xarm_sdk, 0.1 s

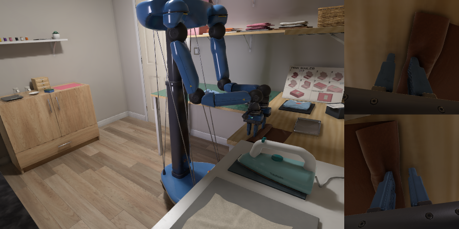R 465 -45 829, 0 0 -100, -100 -1 0, 25. L 465 90 829, 0 0 -100, 100 1 0, 25. Base. Camera 831 -1128 1380, -63 69 -36, 76 65 -6
right.set_servo_cartesian([465.2, -45.4, 829.4, 179.9, 0.0, -89.3])
right.set_gripper_position(228)
left.set_servo_cartesian([465.2, 90.2, 828.5, 180.0, 0.3, 90.4])
left.set_gripper_position(223)
base.move(0.0, 0.0, 0.0)

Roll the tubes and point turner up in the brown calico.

right.set_servo_cartesian([476.1, -45.1, 828.2, 179.9, 0.0, -89.4])
right.set_gripper_position(230)
left.set_servo_cartesian([476.0, 90.2, 827.3, 180.0, 0.2, 90.4])
left.set_gripper_position(224)
base.move(0.1, 0.0, 0.0)
